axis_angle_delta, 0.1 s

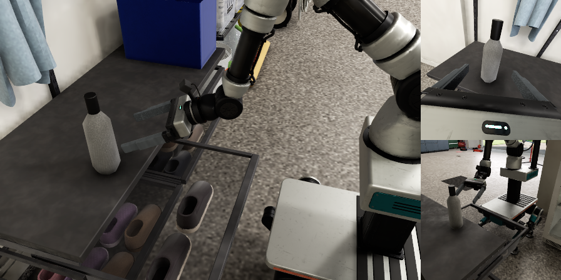R 672 92 749, 90 24 -37, 26 -97 0, 128. Camera 239 756 1320, 24 -75 -62, -95 -31 0

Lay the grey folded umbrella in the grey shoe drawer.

position: 3.5 0.8 -1.5
